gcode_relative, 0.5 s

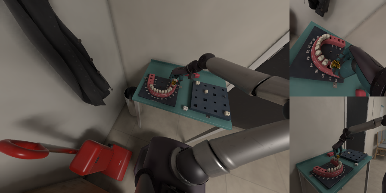R 518 139 905, 0 0 -100, 25 97 0, 14, tips 15 27 124, 15 66 125, 7 45 63, -10 42 56, -22 42 51. Base. Camera 9 178 1416, 52 19 -83, 34 -94 0

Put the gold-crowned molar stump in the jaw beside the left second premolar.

G91 G1 X-0.6 Y-0.1 Z-5.6 A0.0 B0.0 C0.0 S0.0
